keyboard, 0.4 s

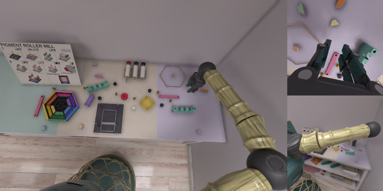R 365 884 395, -1 100 0, 6 0 -100, 32. Base. Camera 1000, 5 93 35, 100 -5 0

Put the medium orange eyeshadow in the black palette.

> d88 f16 w16 e6
